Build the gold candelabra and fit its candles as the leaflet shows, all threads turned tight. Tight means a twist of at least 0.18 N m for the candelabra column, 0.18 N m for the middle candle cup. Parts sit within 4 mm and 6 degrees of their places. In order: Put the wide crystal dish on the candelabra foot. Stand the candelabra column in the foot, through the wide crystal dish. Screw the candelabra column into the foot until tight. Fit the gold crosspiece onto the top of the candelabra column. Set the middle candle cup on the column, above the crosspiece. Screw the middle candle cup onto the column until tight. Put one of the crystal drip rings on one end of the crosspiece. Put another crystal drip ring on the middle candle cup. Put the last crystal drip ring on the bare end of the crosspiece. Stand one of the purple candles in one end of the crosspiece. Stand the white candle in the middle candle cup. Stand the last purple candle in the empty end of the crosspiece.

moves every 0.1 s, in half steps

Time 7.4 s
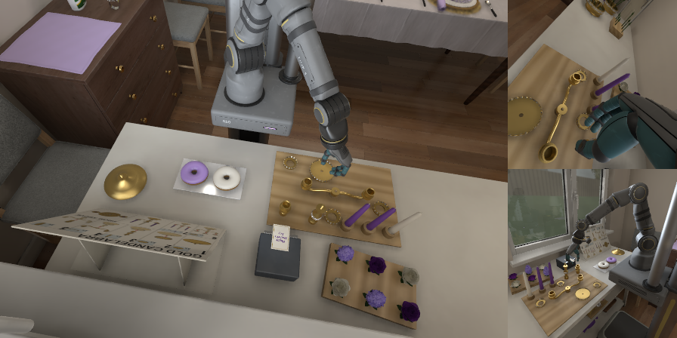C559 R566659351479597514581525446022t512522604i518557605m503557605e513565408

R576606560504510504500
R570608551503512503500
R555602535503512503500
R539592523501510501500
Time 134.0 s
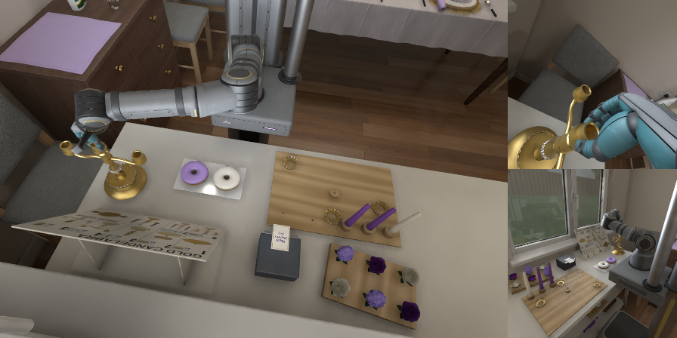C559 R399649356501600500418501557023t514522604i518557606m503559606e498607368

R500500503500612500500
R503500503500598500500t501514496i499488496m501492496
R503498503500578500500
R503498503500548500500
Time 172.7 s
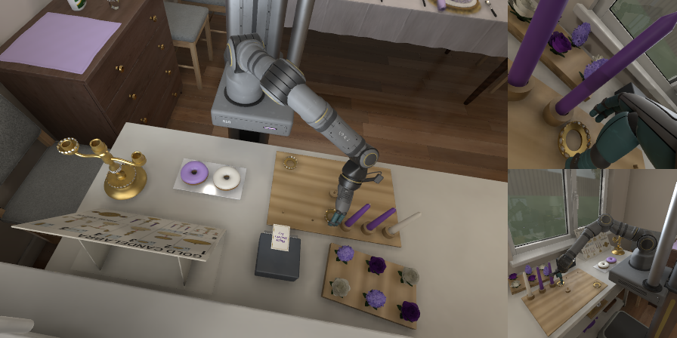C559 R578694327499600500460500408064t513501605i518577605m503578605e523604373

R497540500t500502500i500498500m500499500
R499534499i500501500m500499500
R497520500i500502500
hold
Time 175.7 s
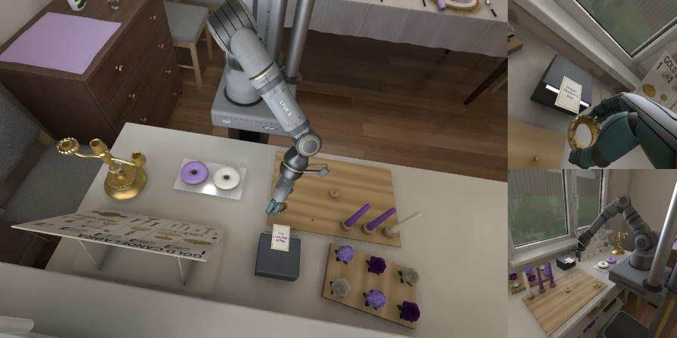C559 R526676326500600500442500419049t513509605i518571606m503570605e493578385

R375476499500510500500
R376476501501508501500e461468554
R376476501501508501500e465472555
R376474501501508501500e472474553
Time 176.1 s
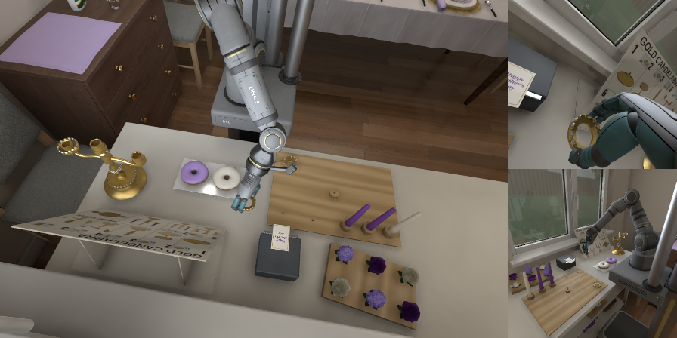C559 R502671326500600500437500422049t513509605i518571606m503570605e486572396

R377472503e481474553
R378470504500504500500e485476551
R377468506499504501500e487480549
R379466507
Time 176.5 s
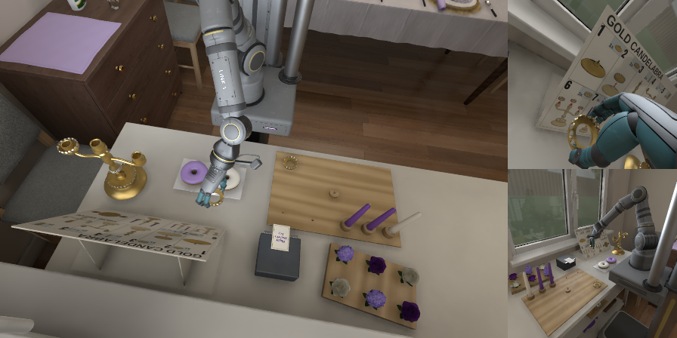C559 R479665327500600500435500424049t513509605i518571606m503570605e483567406

R380464508
R381462510
R380460511
R382458515
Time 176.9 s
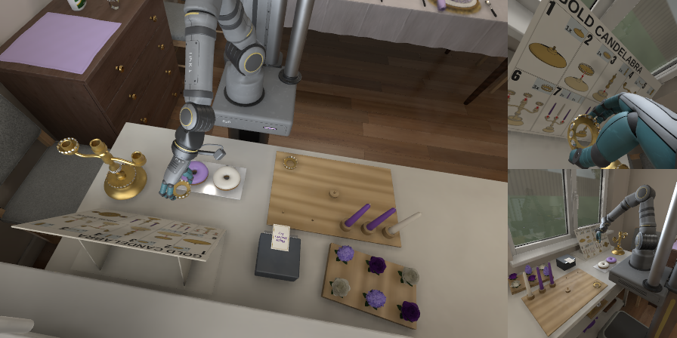C559 R457658329500600500435500424049t513509605i518571606m503570605e481565413

R383456519500498500500e469502536
R385454524500496500500
R386452528500494500500
R388452532501494501500
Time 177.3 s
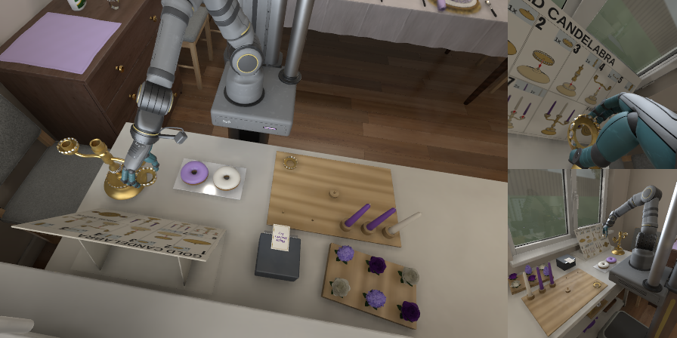C559 R435650334500600500437500423049t513509605i518571606m503570605e474566420

R390452539501494501500
R394452546500494500500e449522554
R397456554500492500500
R399462561500492500500
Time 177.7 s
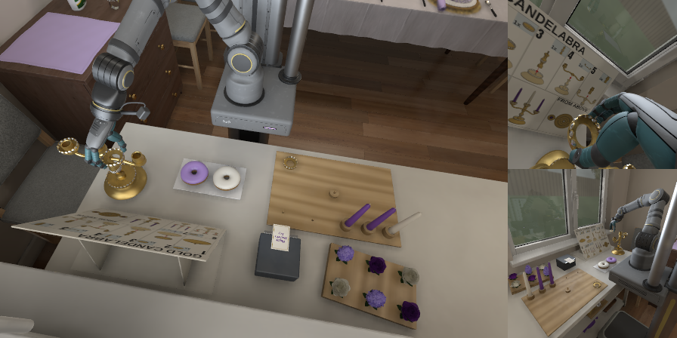C559 R415641343500600500440500420049t513509605i518571606m503570605e465570430

R406476565500492503500
R419492566501492501500
R438510554500494500500
R462526535500496500500
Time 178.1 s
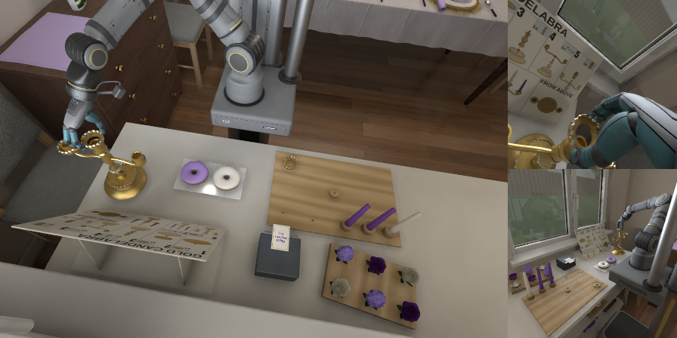C559 R401640355500600500444500417049t513509605i518571606m503570605e459575439

R481530518
hold
hold
hold
hold
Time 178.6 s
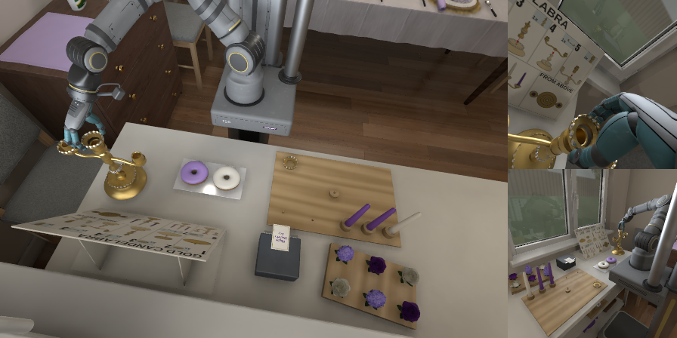C559 R399643356500600500444500417049t513509605i518571606m503570605e457577440

hold
hold
R501500499
hold
R501500499
R501500499
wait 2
R501502499500498497500
R500504500
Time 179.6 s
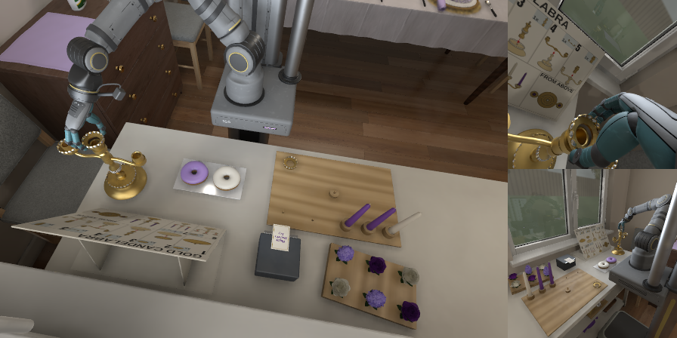C559 R400644356500600500444500417049t513509605i518571606m503570605e457577440

R500506500499500499500
R500510500
R501512499i499493500
R501510499
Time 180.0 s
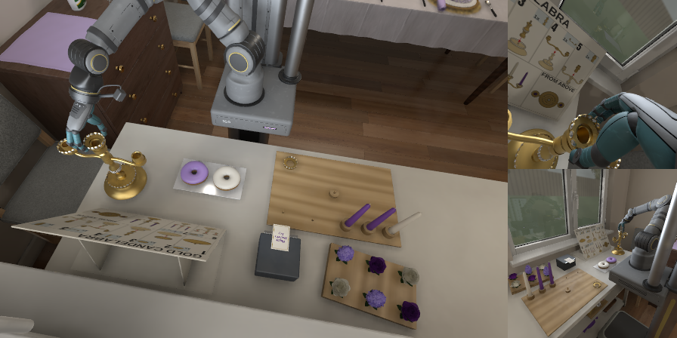C559 R400645356501600499444500417049t513509605i518571606m503570605e456577441

R501506499
hold
hold
hold
R500506497
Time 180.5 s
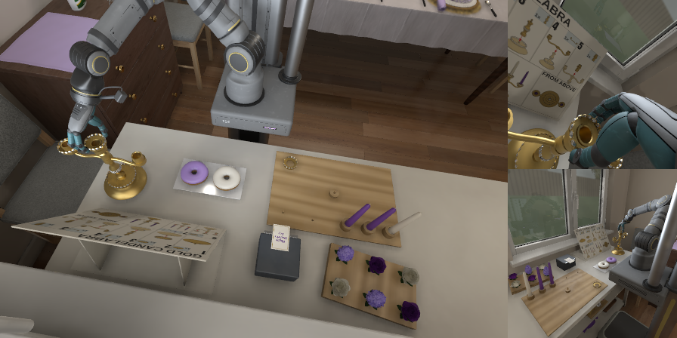C559 R400646356501600499444500417049t513509605i517571606m503570605e456577441

R500512497
R500516500
R500516500
hold
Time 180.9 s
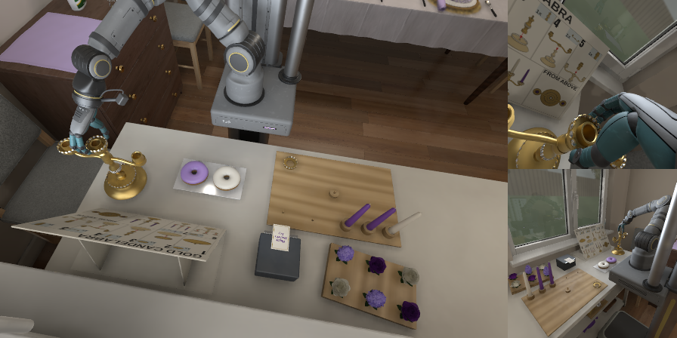C559 R400649357501600499444500417049t513509605i517571606m503570605e456578440

hold
hold
Rt500508500i500495500m501497500
R500500497500498500500t500503500i500498500m500499500
R500500497500500500500t500499500i500501500m500501500
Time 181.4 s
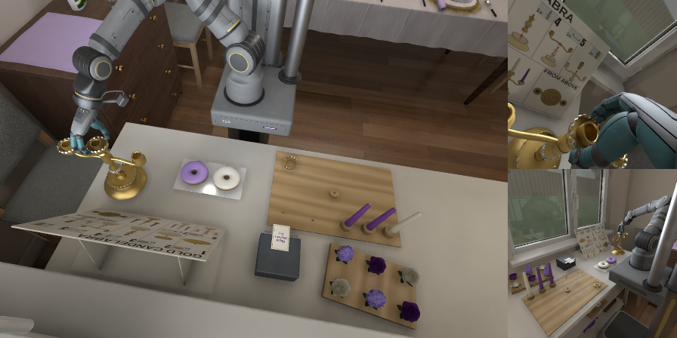C559 R400649356501600499445500417050t513508605i518571606m504571605e455578440

Rt500499500i500502500m500501500
R500500500t500498500i500502500m500502500
R500496500t500498500i500503500m500503500
R500478500t500494500i500506500m500506500e502500507
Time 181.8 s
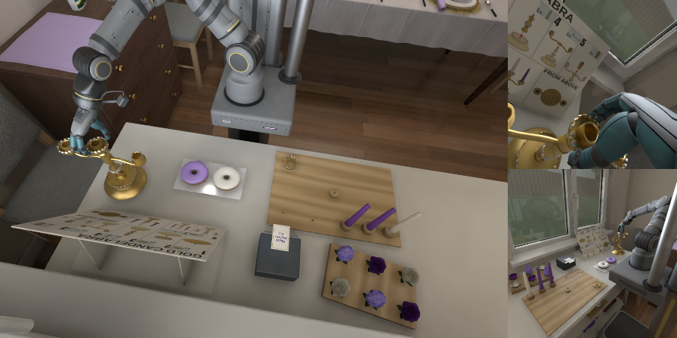C559 R400649356501600499444500417054t513506605i518573606m503573605e456578440

R504456496500502500500i500505500
R519444482500512500500i500503500
R540446463500520500500
R567462443500530500500
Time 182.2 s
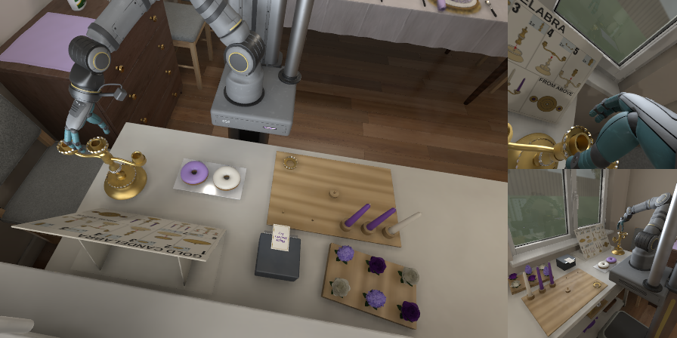C559 R403640354501600499439500421064t513501605i518578606m503578605e460574438

R591478429501536499500
R611496423501538499500e578458425
R619510425500540500500e568472433
R625522434500538500500e555484442
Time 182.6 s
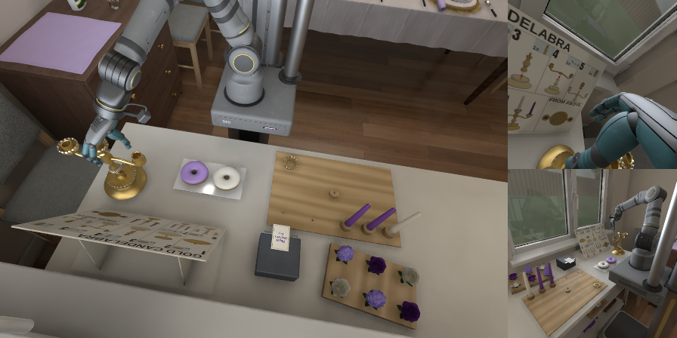C559 R422639340501600500422501437064t513501605i518578606m503578605e474565424

R628530442500536500500e539492446
R633538452500534500500e524500451
R635546462500530500500e514506453
R635550473500526500500e511510453
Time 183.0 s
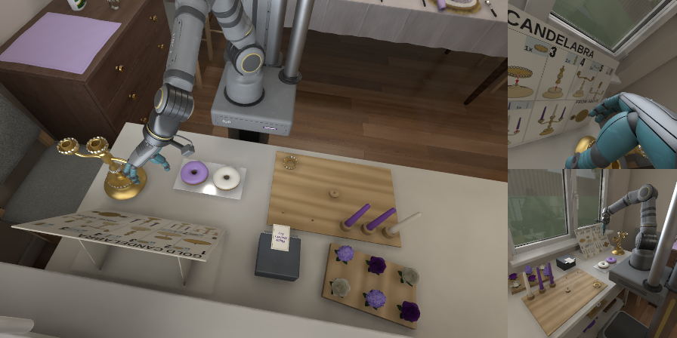C559 R447646331500600500410500456064t513501605i518578606m503578605e480565415

R634552486500522500500e510512454
R636554498500516500500e511512456
R633554510499512499500e514512458
R632554522e519512463
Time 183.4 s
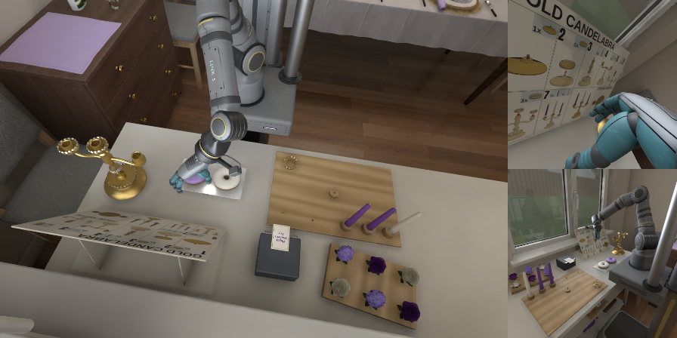C559 R472656329500600499406500467064t513501605i518578606m503578605e482567406

R631554532501500499500e521512462
R629552544501494499500e526510467
R626550552500490500500e527510468
R621546564500486500500
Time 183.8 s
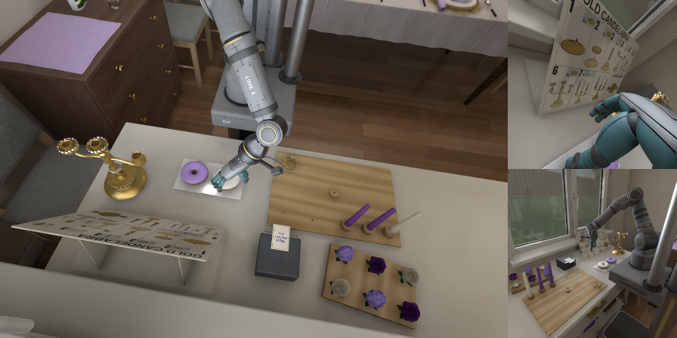C559 R497666337500600499407499464064t513501605i518578606m503578605e487569400

R618544570501482499500
R614540577501476499500
R610540584501472499500
R605538590501470499500e542514473
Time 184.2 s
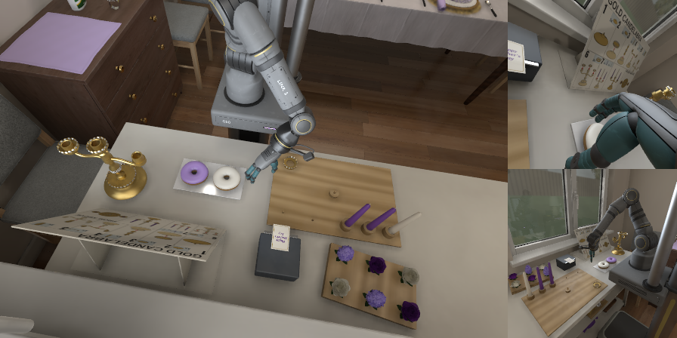C559 R519674351500600499413499451064t513501605i518578606m503578605e494571395

R601536594501468499500e546520469
R595538594501466499500e551524466
R588540593501464499500e561530467
R571544583501468499500e563536465
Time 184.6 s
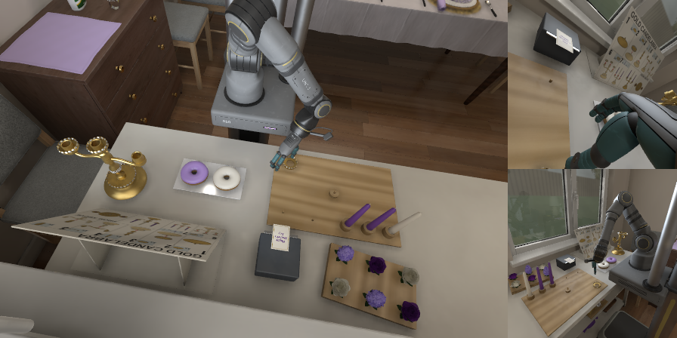C559 R538681369500600499425500433064t513501605i518578606m503578605e504575389

R553548566501472499500e560540468
R531550543500478500500e550542470
R515548522500486500500
R504532507501492499500
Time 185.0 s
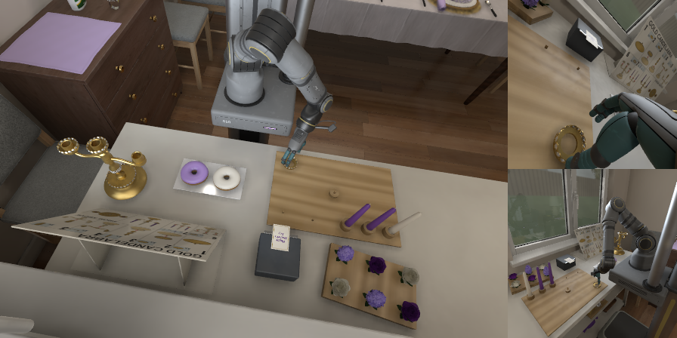C559 R546691379500600499437499423064t513501605i518578606m503578605e515583383

hold
hold
R497498500
hold
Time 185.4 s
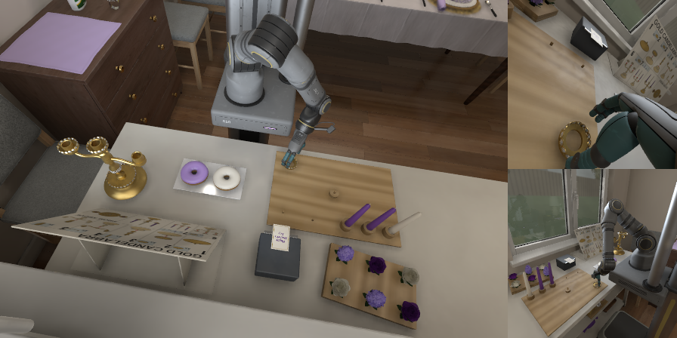C559 R546692379500600500438500422064t513501605i518578606m503578605e515584382

R497508500500502500500i500501500
R497524500t500506500i500497500m500498500
R496538502500502503500t500501500i500500499m500499500e538516500
R496538502t500505500i500498500m500498500e566490535
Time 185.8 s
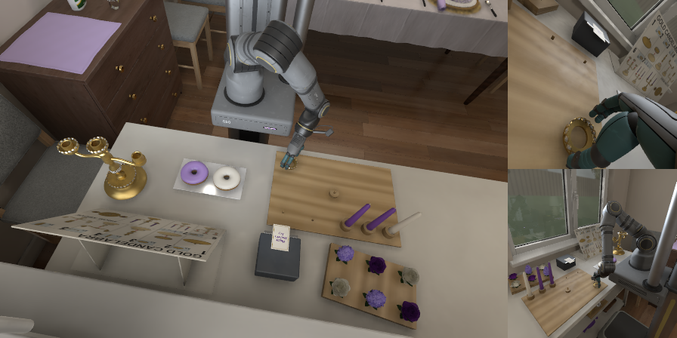C559 R546698379499600500437500422061t513504605i518577605m503577605e518587381

R499524499t500498500m500499500e565474553
Rm500500499e538478538
R500500497m500501500
Rm500501500
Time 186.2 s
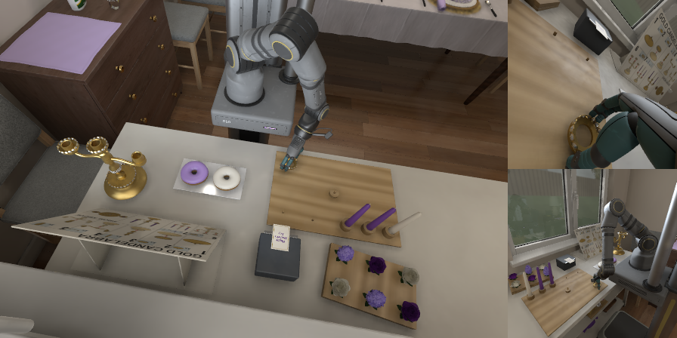C559 R546700379499600500437499423061t513502605i518576606m503577605e527583388

hold
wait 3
R497498500e505494510
Re506492511
R497498500
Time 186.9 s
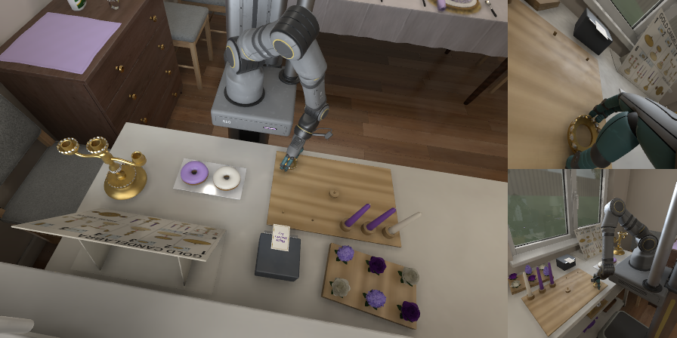C559 R546699379499600500437500423062t513502605i518576606m503577605e528583389

hold
hold
Rt500503500i500497500m500495500
hold
Rm500495500
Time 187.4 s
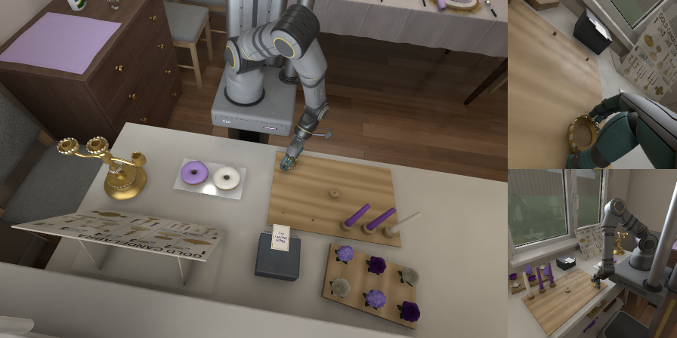C559 R546699379499600500437499423057t513504605i518574606m504574605e528582389

Rt500503500i500497500m500495500
Rt500503500i500497500m500495500
Ri500497500m500495500
Rt500498500i500497500m499500500
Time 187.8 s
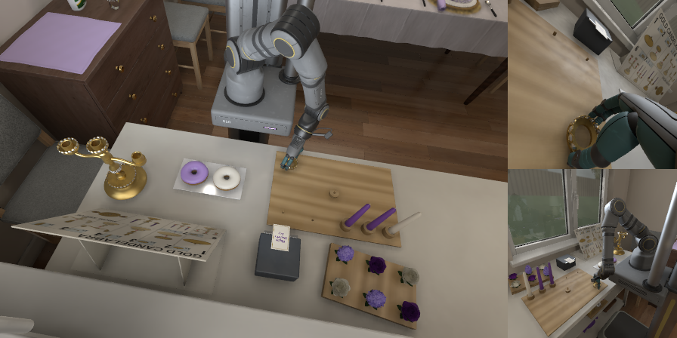C559 R546699379499600500437499423052t513506605i518571606m504569605e528582389

Ri500497500m500501500
Ri500497500
Rt500499500i500496500
Ri500501500
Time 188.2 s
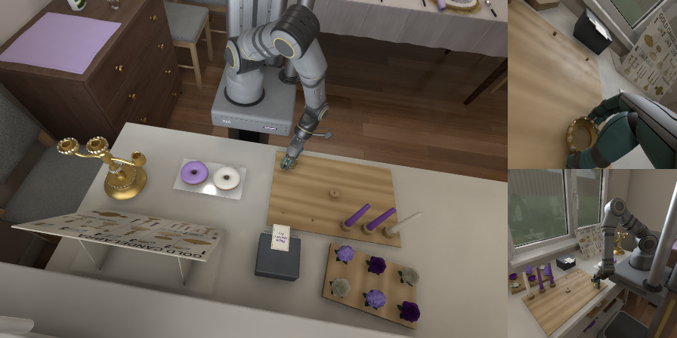C559 R546699379499600500437499423053t513503605i518568606m503570605e528582389

Rt500504500i500499500m500498500
Rt500509500i500496499m500497499
Rt500511500i500494499m500496499
R497490500i500494499
R497474500500502500500t501511500i500492500m500496500
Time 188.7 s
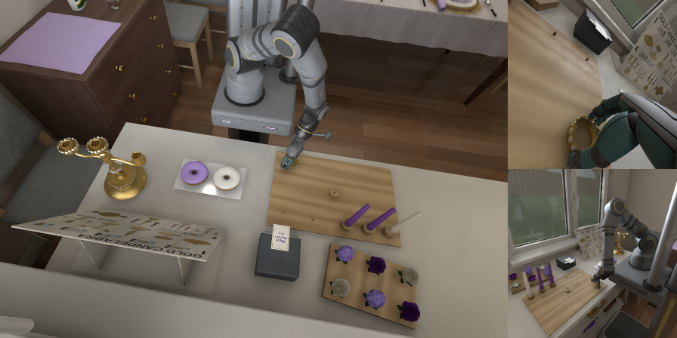C559 R546699379499600500437499423050t512506605i518568605m503568605e527582389

R497452492499506499500
R495434479500510500500i500492499
R487424458500516500500
R476426431501518499500
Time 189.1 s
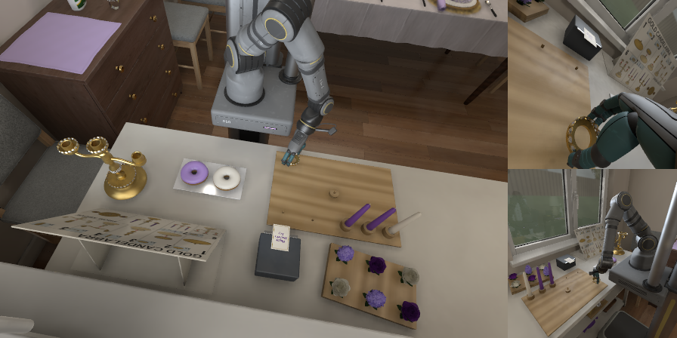C559 R545688375499600500432499427049t513506605i518567605m503568605e521574395

R460436411501520499500
R443448400500518500500
R429460401499516501500
R418470404499514501500
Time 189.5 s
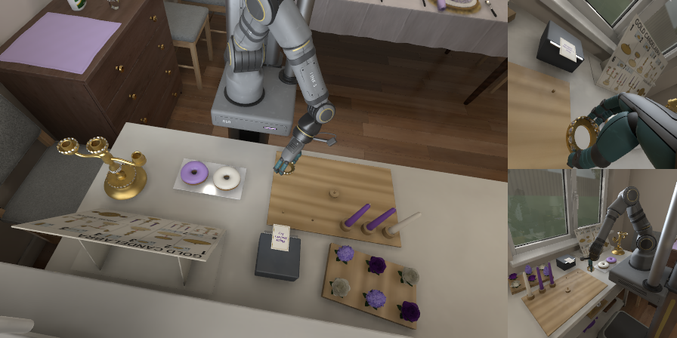C559 R535678358500600500424500435049t513506605i518567605m503567605e511569399

R409474412500512500500
R401476418500510500500
R397476426500508500500e459494503
R390478433e459496506
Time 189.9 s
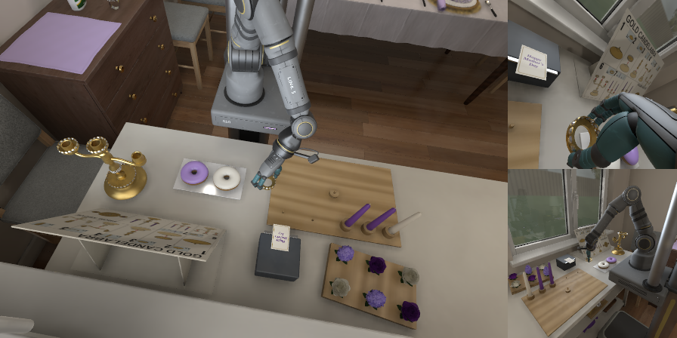C559 R518673342500600501419500441049t513506605i518567605m503567605e504567400

R386476440497500500500e462494511
R382476450497496500500
R383474459499492501500
R379472466500490500500
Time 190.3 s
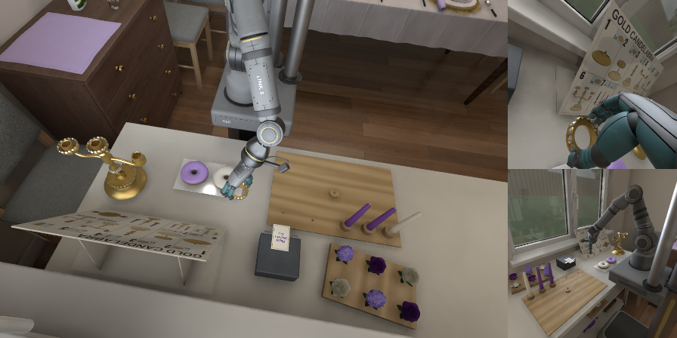C559 R496669332500600500420500439049t513506605i518567605m503567605e497566402

R377468473500486500500
R376466483500482500500
R377464491499478501500
R377460500499476501500
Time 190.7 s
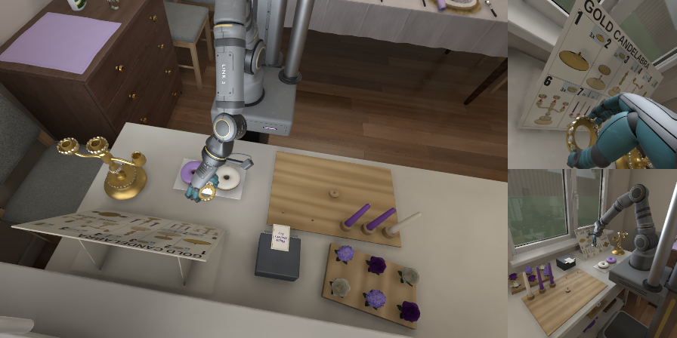C559 R473663328500600500428500431049t513506605i518567605m503567605e492564408

R379458510500472500500
R380456520500470500500
R386456528500468500500
R395456536499468501500
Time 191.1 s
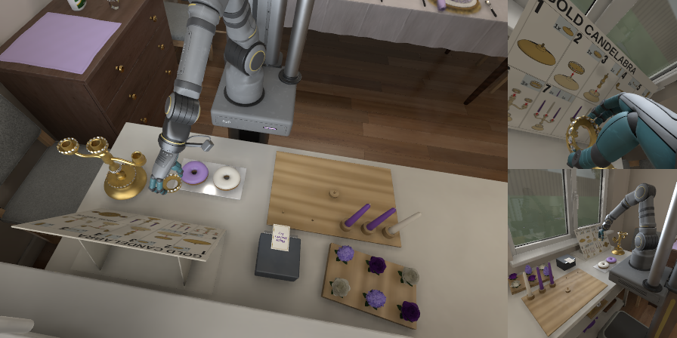C559 R451655332500600500442500419049t513506605i518567605m503567605e487563414

R400458546500468500500
R403458560500466500500e452504560
R408462572500464500500
R425478578499464501500
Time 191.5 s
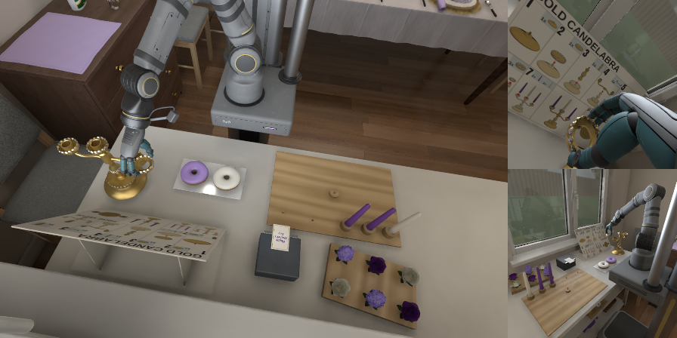C559 R433647342500600500460500408049t513506605i518567605m503567605e478564425

R444498571499470501500
R468522549500478500500
R487534526500486500500
R497528509
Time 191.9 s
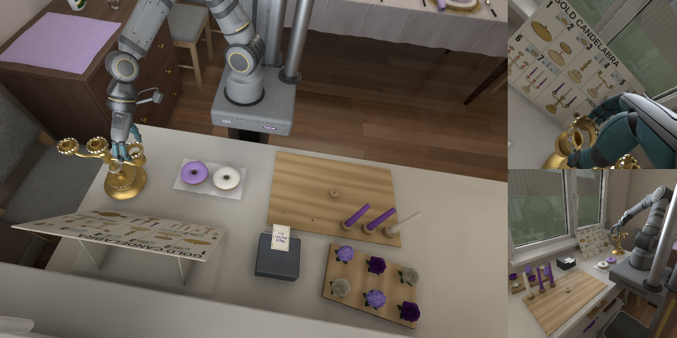C559 R425649352500600499476499403049t513506605i518567605m503567605e470567434

hold
hold
hold
R500502497503500503500
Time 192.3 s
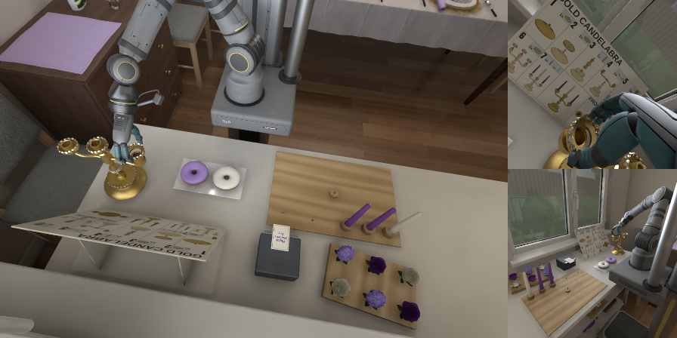C559 R425651353500600499476499403049t513506605i518567605m503567605e469567435

R500504494504500504500
R501504493506500505500t502511499i499494499
R501502493504500504500
R501502496
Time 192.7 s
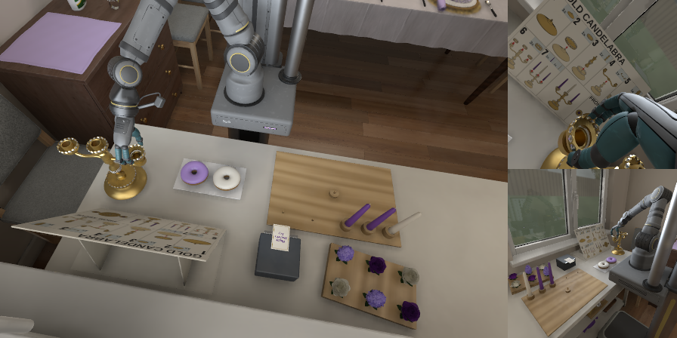C559 R425652352496600502477502403049t514506605i518568605m503568605e470567432

R500504497
R500508500
R500510500t499510500i499493500
R500510500
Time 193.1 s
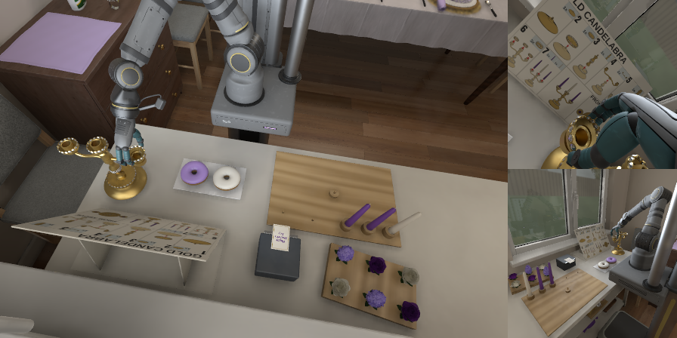C559 R425653352496600502476502403049t514506605i517568605m503568605e470567432

R500508497
hold
hold
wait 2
R500506500
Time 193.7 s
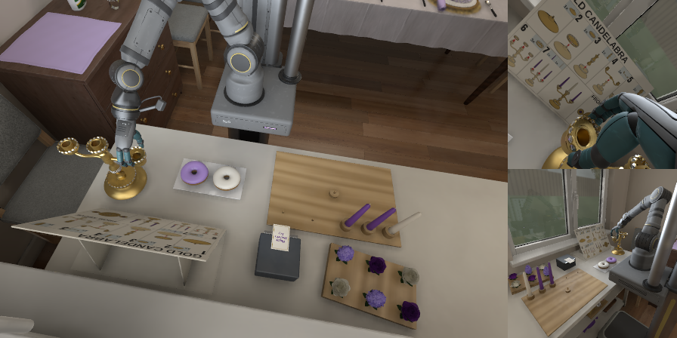C559 R425654351496600502477502403049t513506605i517567606m503568605e469567432

R500512500
R500516500
R500516500
hold
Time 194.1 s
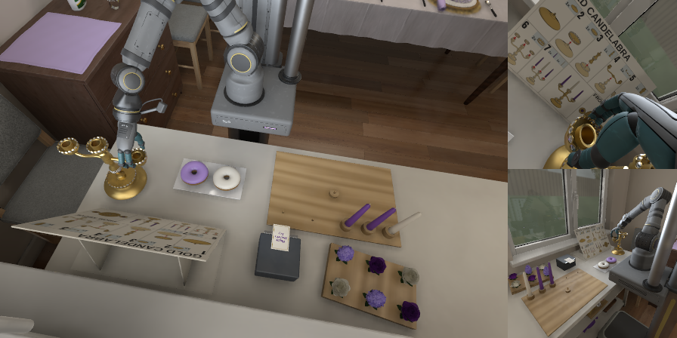C559 R425657352496600502477502403049t513506605i517567606m503568605e468568431

hold
R499500499
hold
Rt499511499i500493499m501496499
Rt499505500i500496500m500498500
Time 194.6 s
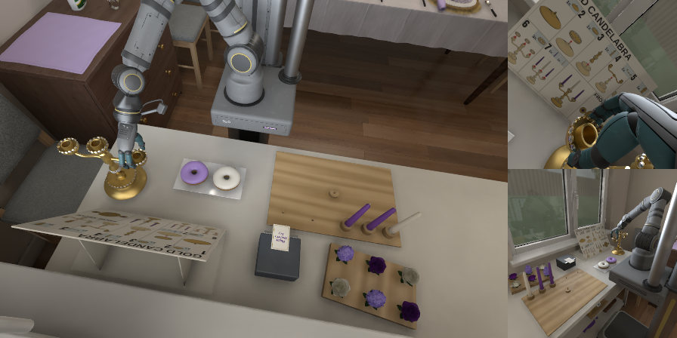C559 R425657352496600502477502403049t513506605i517567605m504567605e468568431

Rt501500500i500500501m499500500
Rt501499500i500501500m500501500
Rt501499500i500502500m500502500
R501500499501502501500t500498500i500502499m500503500
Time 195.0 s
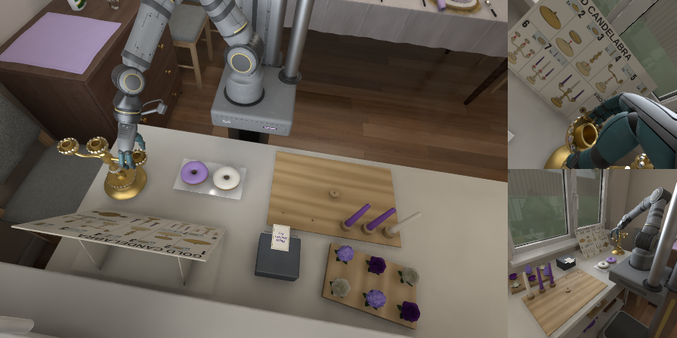C559 R425657352496600502476502403053t513504604i517569606m503569605e468568431

Rt500497500i500503500m500503500
R501488499500500500500t500495500i500507500m500507500
R503468497500498500500t500498500
R511454488499492501500t500501500
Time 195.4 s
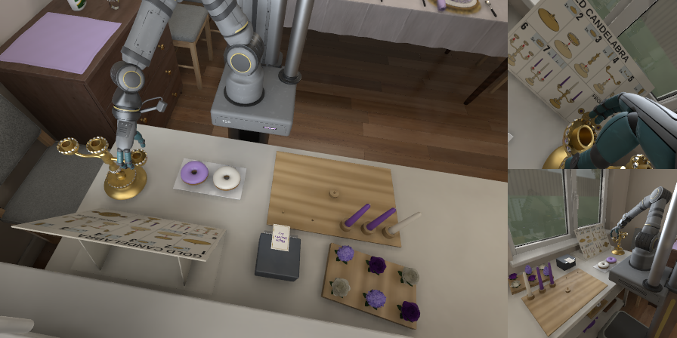C559 R426654351496600503477502403063t513500605i517576606m503575605e469567431

R529452469500484503500
R552466447502476504500
R576482431500468506500
R595498425499462507500
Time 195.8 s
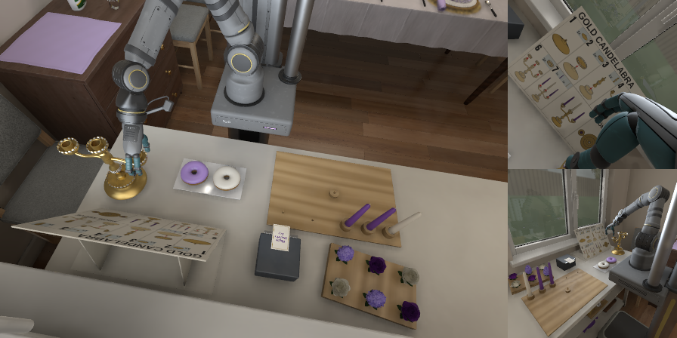C559 R436648341492600502493501400062t513502605i517576606m503576605e472566429

R612508427499456507500t499500500
R624514432500454508500
R630518440499452510500
R634522453497452509500
